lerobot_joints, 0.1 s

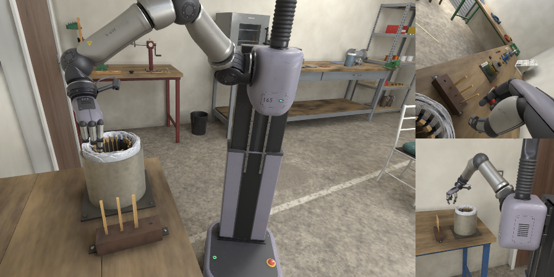R joints 139 26 -50 81 -117 68 62, 440 -466 224, 3 1 -100, 84 54 3, 12, tips 13 22 104, 13 56 105, 6 37 62, -8 33 55. Torso joints 845. Base. Camera 925 -188 498, -90 -4 -43, -7 100 6
{"j1.pos": 139.2, "j2.pos": 25.7, "j3.pos": -50.5, "j4.pos": 81.3, "j5.pos": -117.2, "j6.pos": 68.5, "j7.pos": 61.6, "grip.pos": 15, "thumb_x.pos": 12.9, "thumb_y.pos": 21.9, "thumb_z.pos": 104.2, "index_x.pos": 12.9, "index_y.pos": 56.0, "index_z.pos": 105.1, "middle_x.pos": 5.5, "middle_y.pos": 36.8, "middle_z.pos": 62.3, "ring_x.pos": -8.2, "ring_y.pos": 33.4, "ring_z.pos": 55.1, "t1.pos": 844.9, "forward.pos": 0.0, "left.pos": 0.0, "turn_left.pos": 0.0}

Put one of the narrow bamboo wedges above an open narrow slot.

{"j1.pos": 134.6, "j2.pos": 21.6, "j3.pos": -45.5, "j4.pos": 79.3, "j5.pos": -110.6, "j6.pos": 62.0, "j7.pos": 69.8, "grip.pos": 15, "thumb_x.pos": 13.3, "thumb_y.pos": 22.1, "thumb_z.pos": 104.1, "index_x.pos": 12.8, "index_y.pos": 55.7, "index_z.pos": 105.1, "middle_x.pos": 5.5, "middle_y.pos": 36.7, "middle_z.pos": 61.5, "ring_x.pos": -8.2, "ring_y.pos": 33.3, "ring_z.pos": 54.5, "t1.pos": 844.9, "forward.pos": 0.1, "left.pos": 0.0, "turn_left.pos": 0.0}
